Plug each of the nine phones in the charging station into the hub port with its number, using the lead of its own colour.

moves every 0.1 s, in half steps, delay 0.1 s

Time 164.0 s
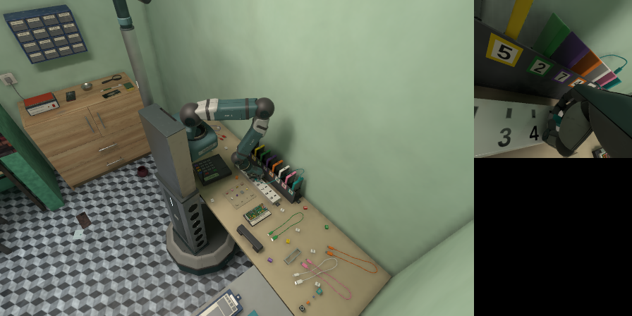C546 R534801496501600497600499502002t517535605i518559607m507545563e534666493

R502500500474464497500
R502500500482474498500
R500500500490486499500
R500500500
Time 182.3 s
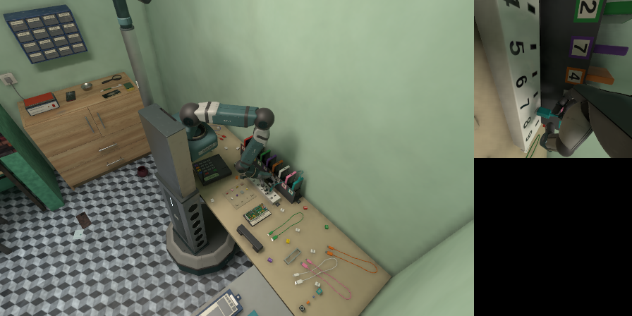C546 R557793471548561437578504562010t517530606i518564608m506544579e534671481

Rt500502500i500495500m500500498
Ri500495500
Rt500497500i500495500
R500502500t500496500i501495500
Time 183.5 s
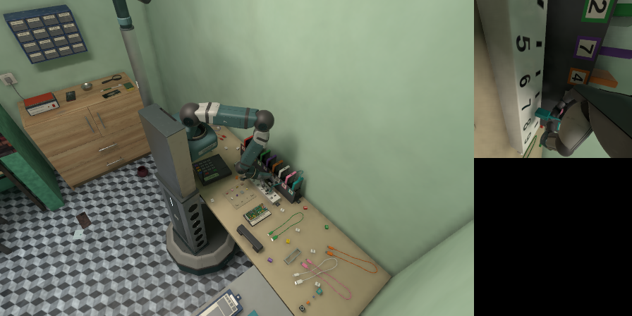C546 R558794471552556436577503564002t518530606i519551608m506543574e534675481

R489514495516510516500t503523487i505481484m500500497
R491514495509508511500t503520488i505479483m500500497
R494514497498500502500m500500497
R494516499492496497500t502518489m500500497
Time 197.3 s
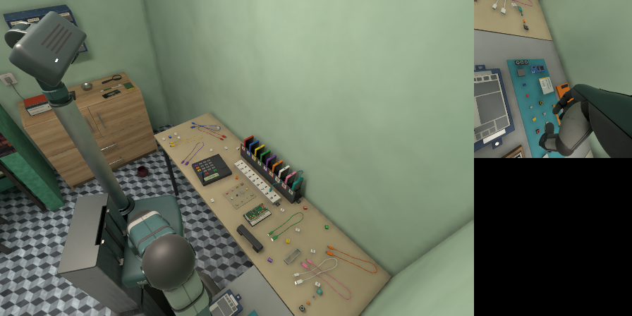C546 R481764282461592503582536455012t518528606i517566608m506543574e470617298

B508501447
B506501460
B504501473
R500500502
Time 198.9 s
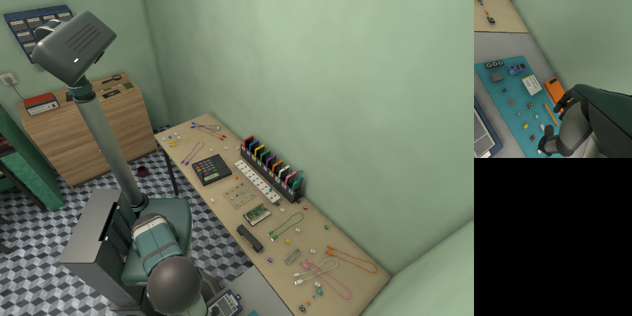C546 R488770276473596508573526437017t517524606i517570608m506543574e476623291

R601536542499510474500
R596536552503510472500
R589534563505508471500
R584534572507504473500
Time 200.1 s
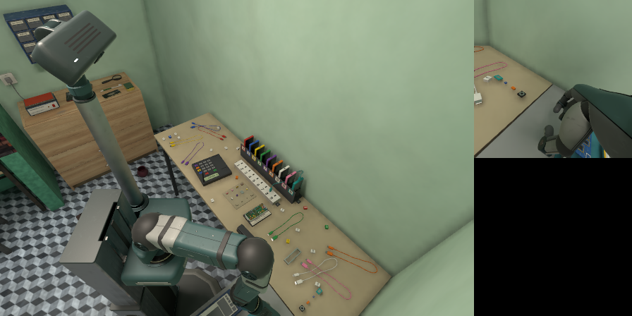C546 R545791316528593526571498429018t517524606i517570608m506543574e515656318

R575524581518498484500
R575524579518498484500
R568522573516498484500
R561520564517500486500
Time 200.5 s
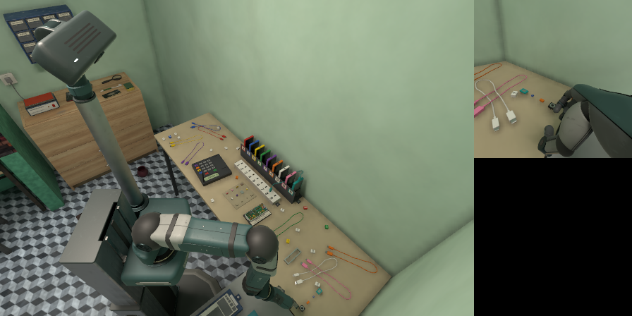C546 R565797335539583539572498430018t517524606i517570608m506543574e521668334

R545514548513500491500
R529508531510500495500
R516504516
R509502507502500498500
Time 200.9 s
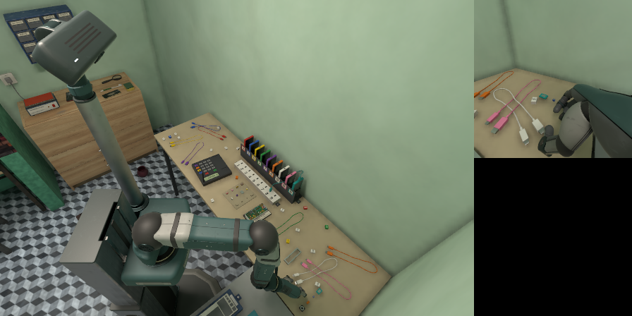C546 R573799344544577545572500430018t517524606i517570608m506543574e522673339

hold
R500500502
hold
hold
hold
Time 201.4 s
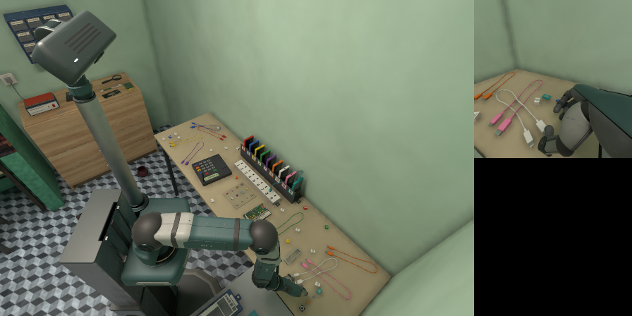C546 R574800345545577546572500430018t517524606i517570608m506543574e522674340

R509500505488490503500
R517498512477478506500
R524498520467468510500
R527498523461462512500
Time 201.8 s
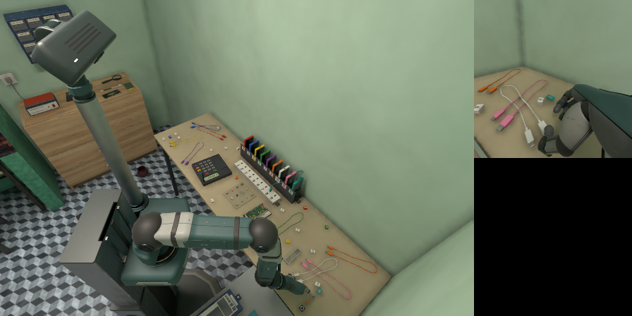C546 R577800347537583541579495439018t517524606i517570608m506543574e522672341

R529498523459458512500
R531496525459456512500
R531496525459454510500
R531498525459454510500
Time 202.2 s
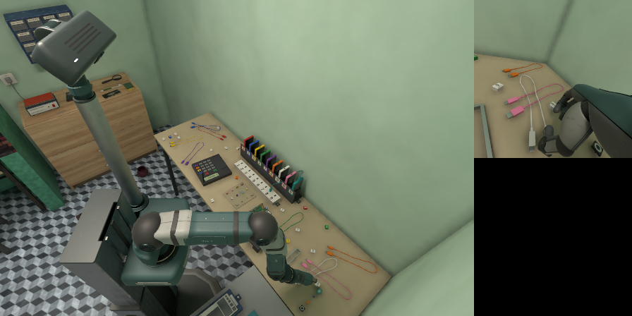C546 R582800351518596522595489470018t517524606i517570608m506543574e522669344

R531498527461452510500
R529498527463452510500
R527498525467456508500
R524498522471462507500
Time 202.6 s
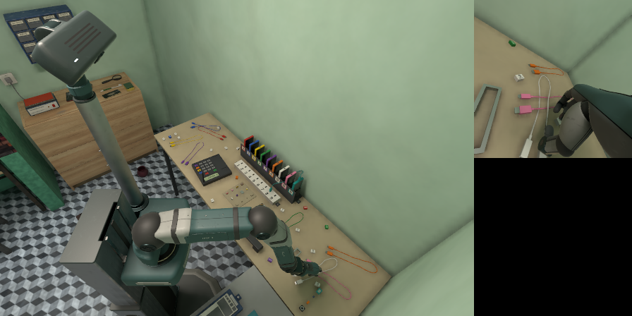C546 R588800356507600498599493509018t517524606i517570608m506543574e522668349

R518500514479470506500
R511500511486480503500
R505500508492490501500
R502500504496496500500
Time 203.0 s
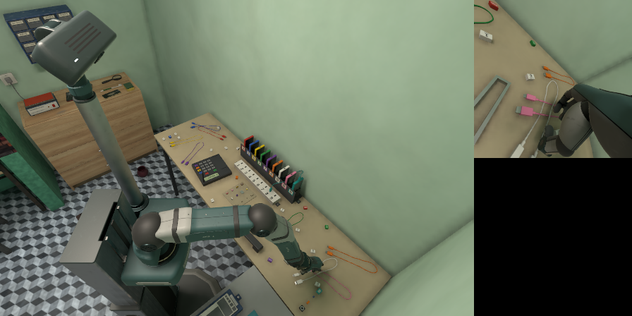C546 R592800358505599484596500529018t517524606i517570608m506543574e522669351

hold
R500500500500500500500
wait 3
R492514519500496500500t500499500i500501500
R484528536500492500500
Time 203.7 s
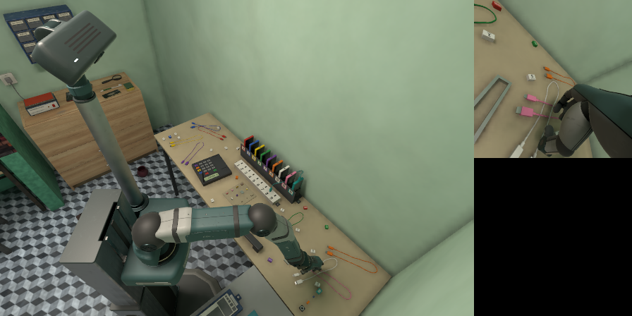C546 R592800358505599484595500530018t517524606i517570608m506543574e522669352

R484532538500492500500i500501500
R487528530
R494524517
R496522504500498500500
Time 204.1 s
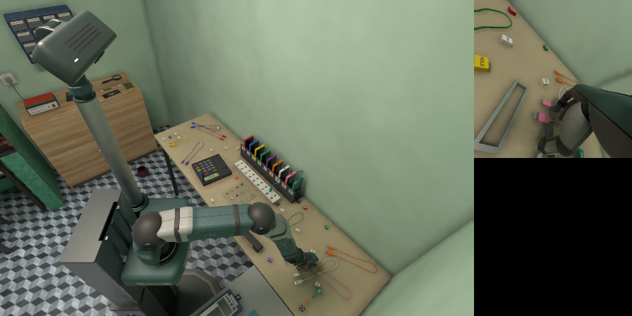C546 R589806365506598484594500534019t517523606i517571608m506543574e522674356

R493514495500500500500
R491504489
R488504485500502500500
R488504485500502500500
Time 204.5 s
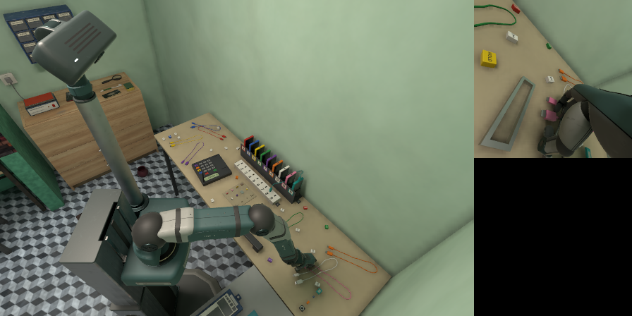C546 R588809365506598484594500534019t517523606i517571608m506543574e522677355

hold
hold
R500500498
hold
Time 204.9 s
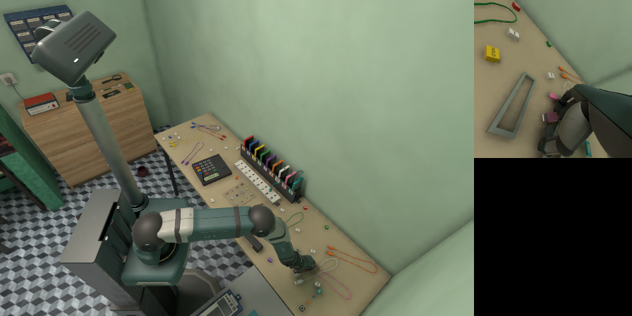C546 R586810363506598484594500533019t517523606i517571608m506543574e522676355

hold
R500500500
R500500500506506501500t500505500i500495500
R500500500514518503500
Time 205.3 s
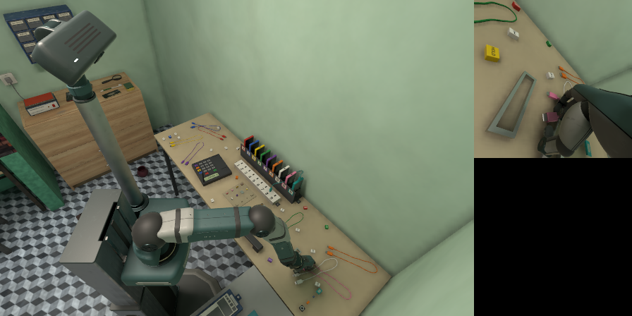C546 R586810363506598483594500533019t517523606i517571608m506543574e522677354

R500500498521528504500i500495500
R500502498523532504500i500497500
R500502498521530504500
R500500500517524504500t500498500i500499500
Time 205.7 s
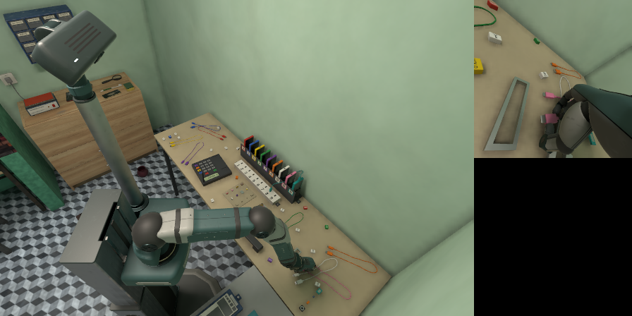C546 R586810363501600496599499515012t517528607i517566608m506543574e522677354

R498500500512516503500t501506497i502492496m500500498
Rt502515494i503484492m500500497
Rt502516493i503484492m500500497
Rt501510496i502490496m500500497
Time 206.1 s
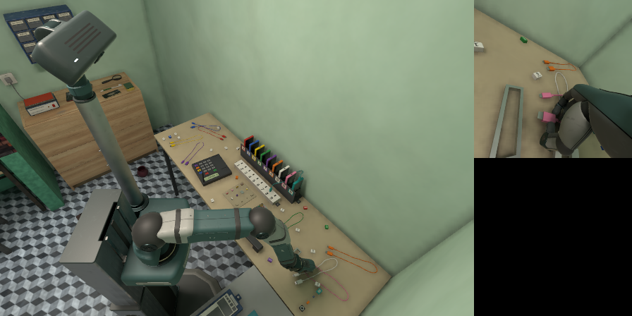C546 R586810364500600505600500502005t518532605i519560605m506543573e522677353

R500500500500500500500t500507498i501493498m500500497
Rt500504499i501495499m500500497
Rt500502499i500496499m500500497
R500502500t500507496i501492495m500500497
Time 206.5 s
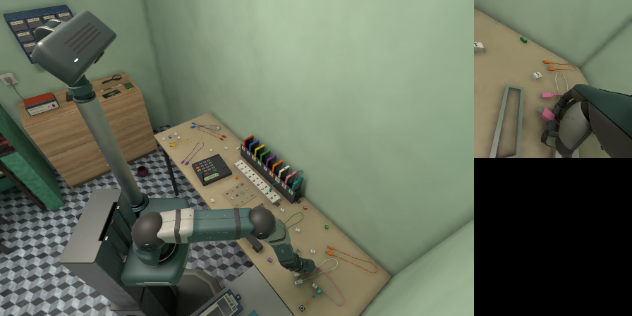C546 R586810364500600505600500502004t518533606i519560607m506543569e522677353

R500508500t501512493i502486491m500500497
R500508500t501513493i503486491m500500497
Rt501516492i501483491
Rm500501498
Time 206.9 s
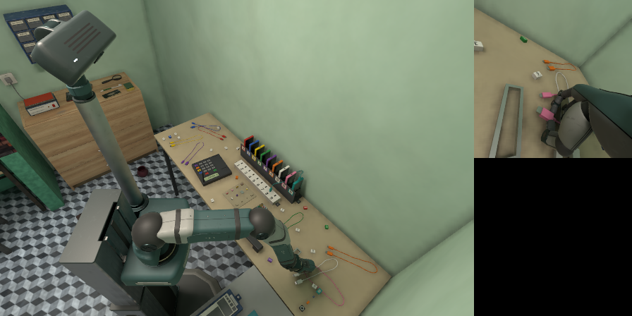C546 R586811364500600505600500502003t518533606i524559607m507543565e522678353

hold
R500506498
hold
hold
R500506498506510501500
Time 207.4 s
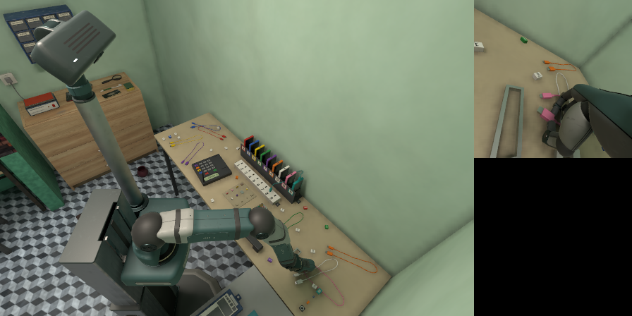C546 R586810364500600505600500503004t517533606i520559608m507544563e522678353

R500506500516522500500t504516491m500501499
R498504502524532497500
R498504504528534495500
R498504504529534493500
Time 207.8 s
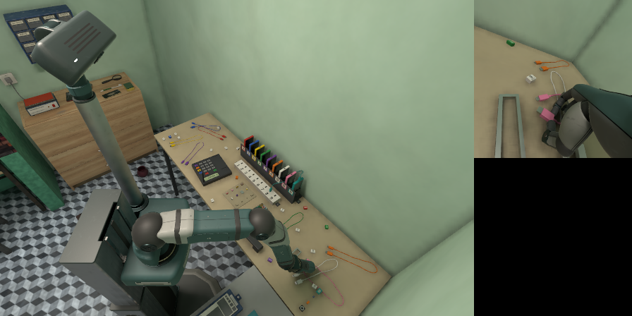C546 R586810365504598518599499485004t517533606i520559608m506545563e522678353

R498504504529534493500i502483489
R499506506531534491500
R499506506533532488500
R497506506533530487500t501517490i504482489
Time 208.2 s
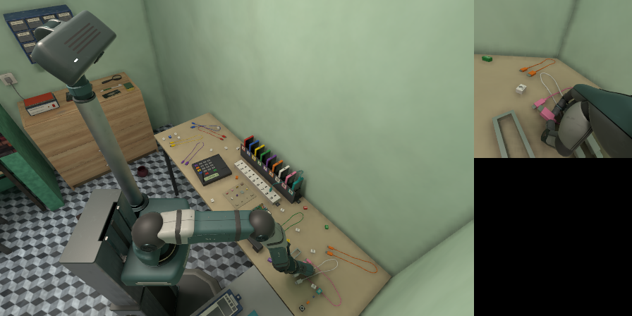C546 R587810367517591537592498461004t519533606i518559608m506545562e522680353

R499506510533526485500
R499506512532524483500
R499506514532522481500
R499502512528516483500
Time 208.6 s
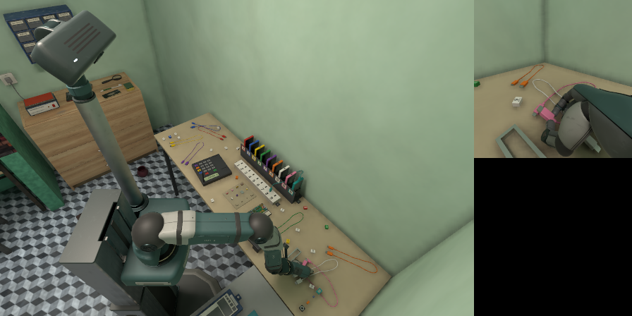C546 R588810369537577552583499444004t518533606i518559608m506545562e522686353

R499498510523512488500
R501488506513506493500
R500480502
R500482500
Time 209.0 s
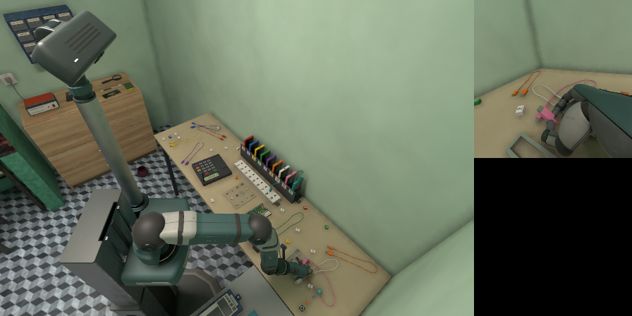C546 R588807371547566559578500438004t518533606i518559608m506545562e521688354

hold
hold
R517484504492496505500
R535470510483490512500
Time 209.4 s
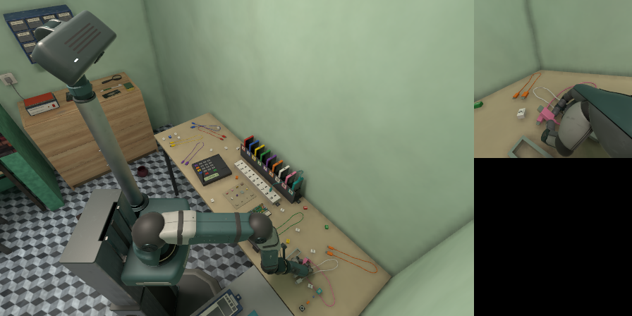C546 R588806371546567558578500438004t518533606i518559608m506545562e521687354

R554468520474482517500
R567476529468474519500
R572486537466470518500
R567496545468468517500
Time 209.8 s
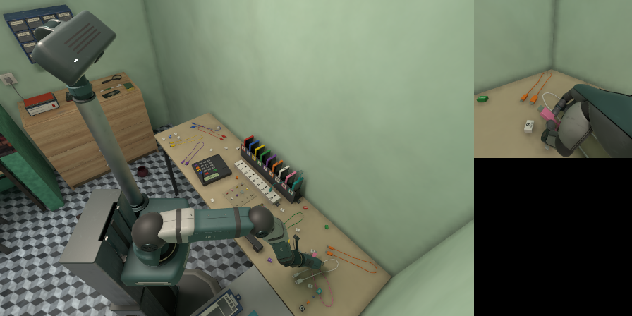C546 R601800376528582549587499451004t518533606i518559608m506545562e522680356

R554512555471466513500
R541524562475466509500
R528528557481470506500
R519526546484478504500
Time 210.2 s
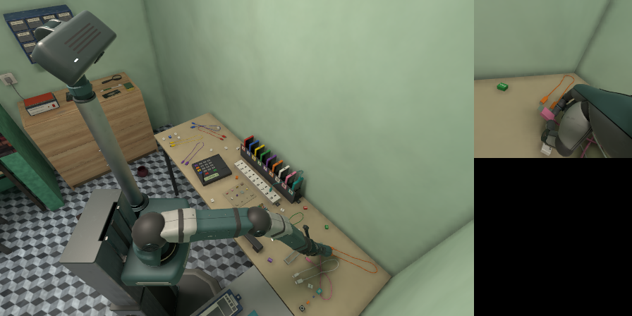C546 R611804387509593535597500475004t518533606i518559608m506545562e520689361

R511526527492486501500
R503526512496494500500
R500516504
hold
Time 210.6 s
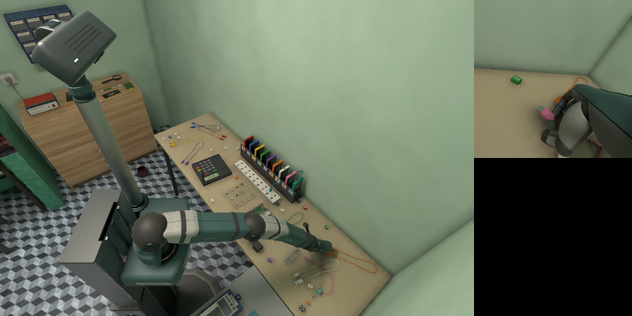C546 R613810392504595530599501484004t518533606i518559608m506545562e517702363

hold
R500500500
Rt501514493i503486492
Rt500505498i501495498
Rt500499500i500501500
Rt500497500i500503500
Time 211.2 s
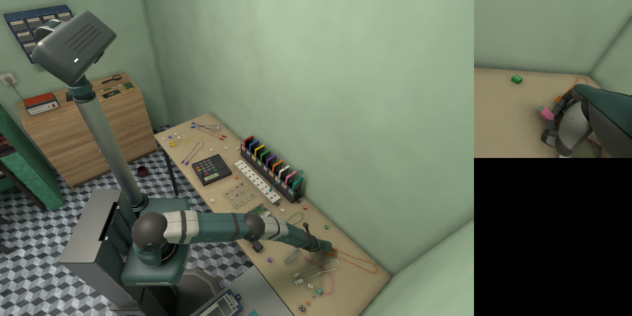C546 R613810392505595530599500484004t518533606i518559608m506545562e517703363

Rt500495500i499505500
Rt499491500i499509499m500499505
Rt499494500m500498507
Rt499497500i499504500m500499508
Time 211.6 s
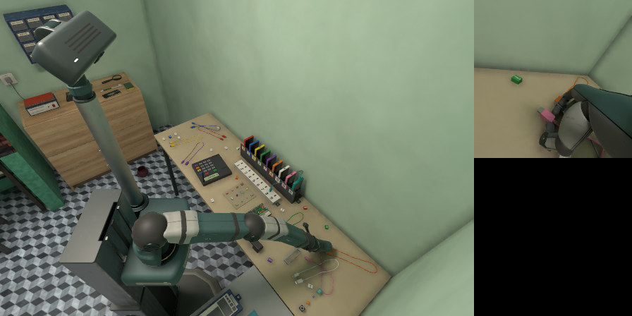C546 R613810392505595530599500484012t518528607i517565608m506545563e517703363

Rm500500506
Rt500501500i500499500m500500505
hold
hold
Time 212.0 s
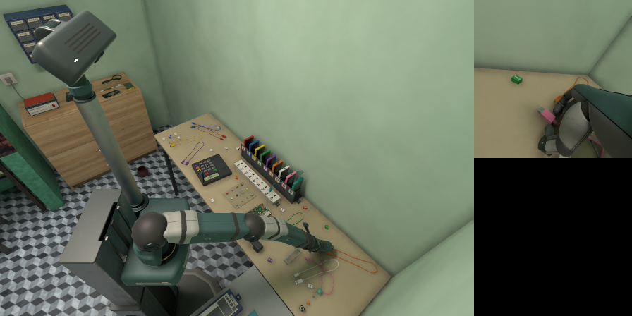C546 R613810392505595530599500484016t517525607i517569608m506544573e517703363

R500496498
R497474492502504500500
R496452482504506500500
R496454476504508500500
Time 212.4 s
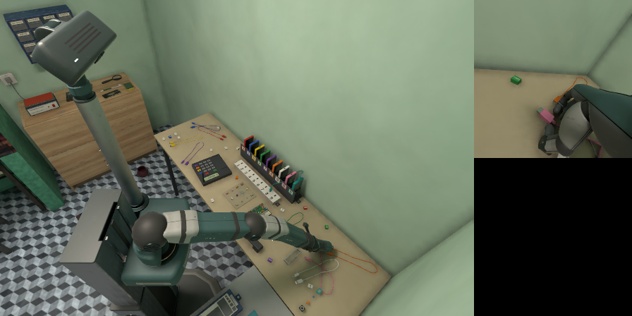C546 R613806391506595531598500482016t517525606i517568608m506544574e519694363

R495470474504508500500
R496484480502506500500
R499492490
R500498496
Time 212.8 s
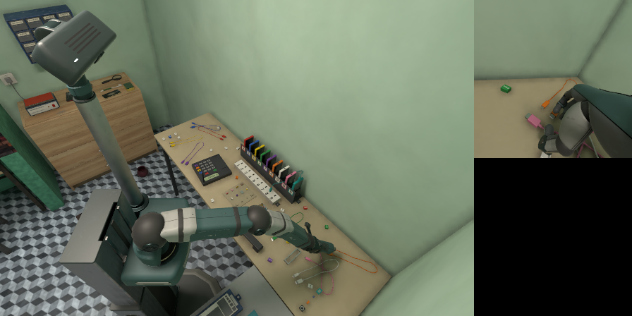C546 R612800387508594533597500477016t517525606i517568608m506544574e520687361

R500498498500500500500
hold
hold
hold
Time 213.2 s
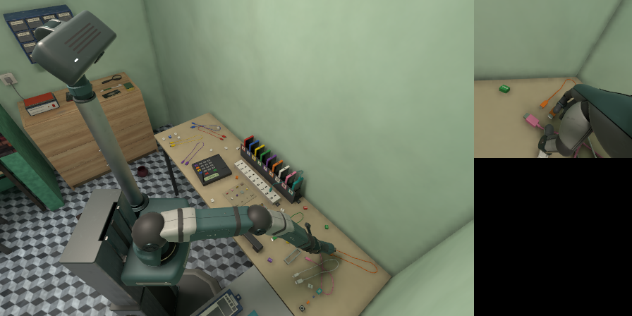C546 R612800386508594533597500477016t517525606i517568608m506544574e520686361

R504512516508506497500i500501500
R507522529517512494500
R506526536519514494500
R508524533519514494500
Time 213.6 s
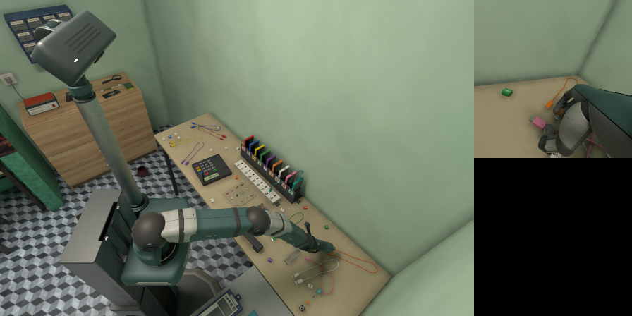C546 R613803391512591540596500471016t517525606i517569608m506544574e520691362

R504524524516510496500
R501524512508506497500
R497518506
R490514505
